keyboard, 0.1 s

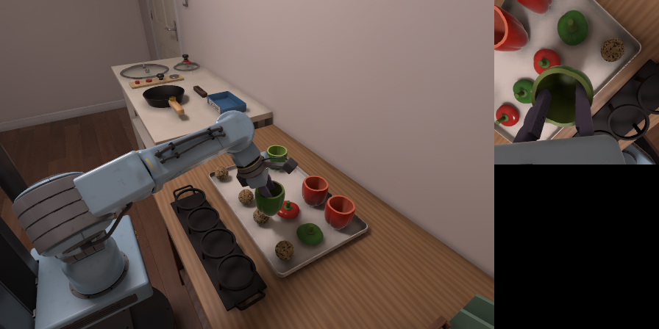R 54 455 488, 44 89 -6, -15 1 -99, 37. Camera 587, 0 59 81, 100 0 0

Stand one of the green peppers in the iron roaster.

> a12 f1 s22 e1 z3
